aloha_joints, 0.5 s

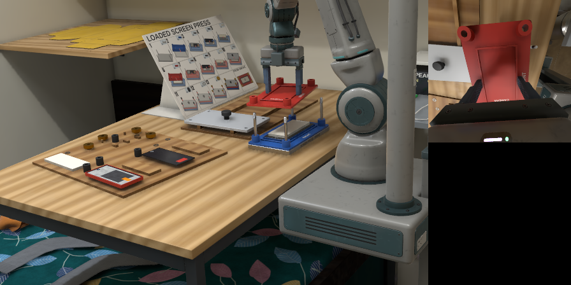R joints -8 15 -45 119 14 51 35, 403 -210 978, 0 0 -100, -98 -18 0, 79. Torso joints 481. Base. Camera -539 1342 1461, 58 -75 -33, -80 -59 -7
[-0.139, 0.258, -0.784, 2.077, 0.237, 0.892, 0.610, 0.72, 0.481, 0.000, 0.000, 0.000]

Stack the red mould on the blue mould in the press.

[-0.220, 0.184, -0.834, 2.183, 0.184, 0.845, 0.838, 0.63, 0.481, 0.000, 0.000, 0.000]
